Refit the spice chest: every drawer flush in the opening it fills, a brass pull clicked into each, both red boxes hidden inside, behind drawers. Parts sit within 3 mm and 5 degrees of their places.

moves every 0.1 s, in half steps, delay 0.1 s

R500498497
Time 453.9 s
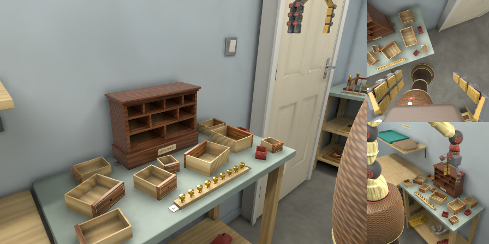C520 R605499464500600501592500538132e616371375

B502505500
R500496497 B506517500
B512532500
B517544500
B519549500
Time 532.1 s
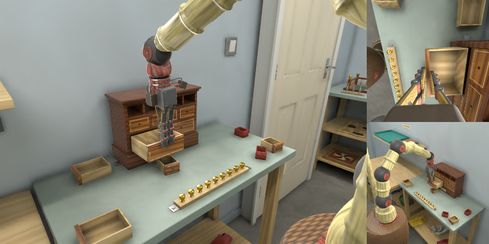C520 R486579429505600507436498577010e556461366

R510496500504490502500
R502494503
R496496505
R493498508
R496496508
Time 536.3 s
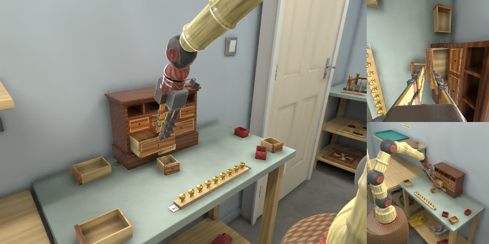C520 R483573432474590535443457569023e570456354

R507536492507500510500
R501548502
R500546503
R498526507
R491504514
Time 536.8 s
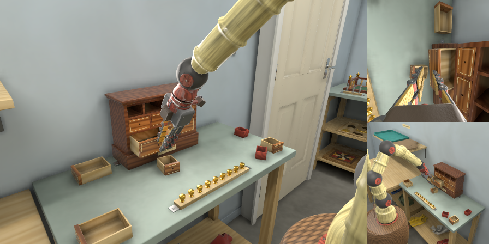C520 R484583431468586539446449567023e572458352

R482494523
R477496530
R474498535
R474496535
R475494534
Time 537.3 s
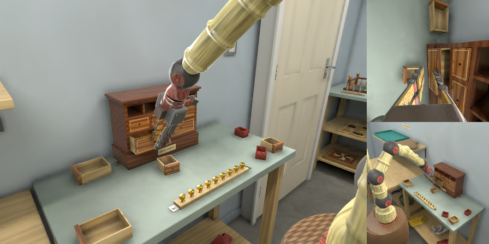C520 R478583438468586539445449567023e567460357

R477494532
R484496525
R488496517
R494496509
R496494508
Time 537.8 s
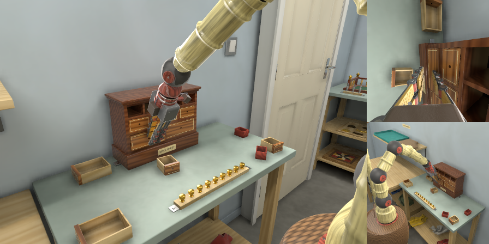C520 R473583444468586539445449567023e562462362

R498496504
hold
hold
hold
R501496484497520500500
R498496471492540499540
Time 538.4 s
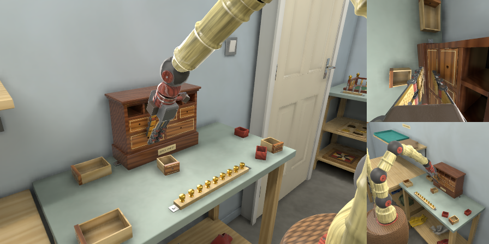C520 R472583445468586540446449567023e561462362

R491496462490556497540
R484496462489562498540
R478498464490566500540
R472496466490566503540
R469498466490566503540
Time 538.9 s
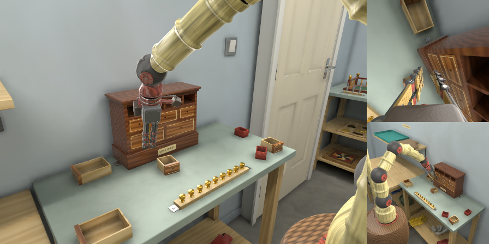C520 R469583437488590542481456588033e554465360

R465498466488566504540
R462500469489566506540
R460500473490564507534
R458502474492564509500
R456502478493564510500
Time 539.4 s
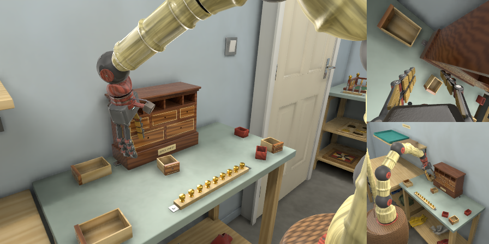C520 R459583429507594535534465587077e540472362

R454502479493564510500
R451502482494564512500
R450502483496564511500
R449502486497564512500
R449504488498564511500
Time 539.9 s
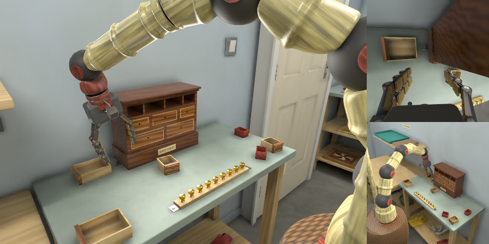C520 R447585424515596522579475556093e527481367

R448504491500564513500
R447506492501564512500
R445506494502564513500
R445506496504564512500
R446508498506564511500
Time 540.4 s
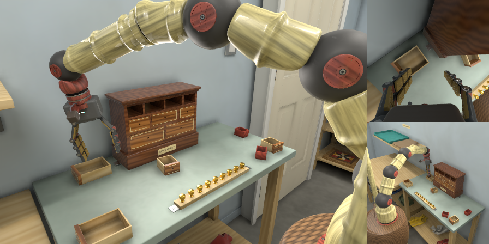C520 R433587421516598513599484504093e516491371

R447508500507564512500
R448512501508564511500
R451512502510564510500
R455516504509564508500
R465520504509560508500
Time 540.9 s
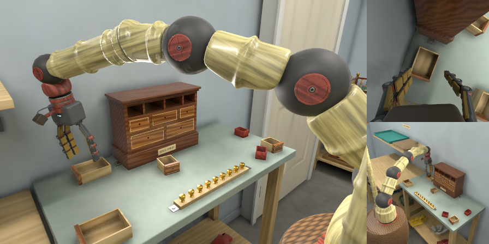C520 R419590422514599510586493449093e506504373

R478520504509550506500
R490510500507530502500
R499502498
R503496498500502503500
R504496499
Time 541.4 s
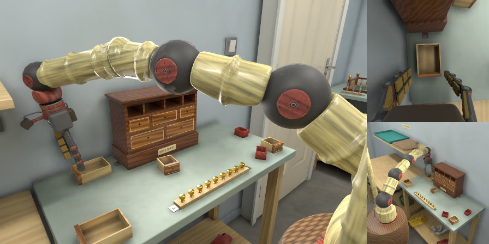C520 R413595422514598511563500422093e501513375

hold
R506504498
R511518494
R512526493
R509528496
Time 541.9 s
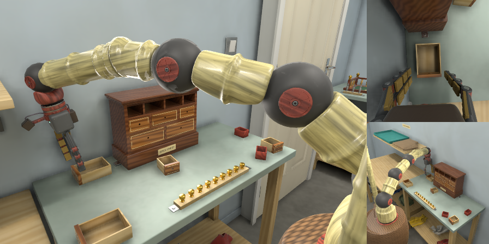C520 R413597422513599510562500422093e501512375

R504526499
R503524500
R503518498500500500474
R503510498
R503504498
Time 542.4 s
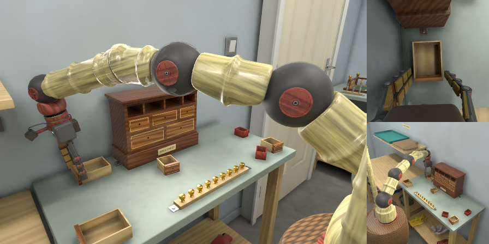C520 R414604422513599510562500422093e501514375

hold
hold
hold
hold
hold
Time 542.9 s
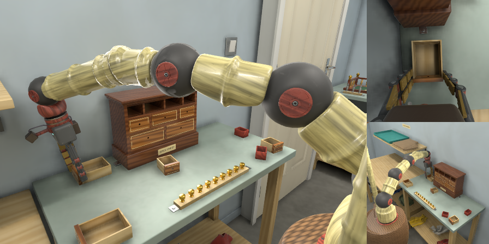C520 R414605422513599510562500422079e501515375

hold
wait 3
R506496498
hold
hold
hold
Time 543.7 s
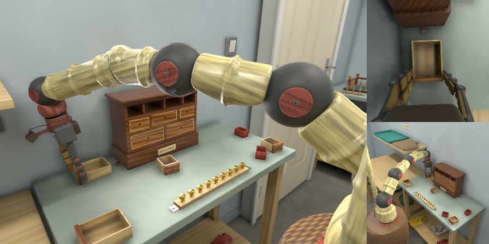C520 R414605422513599510562500422078e501514375

hold
R520468487501484502500
R540442477501470502500
R566424465501462502500
R586432458499460498500
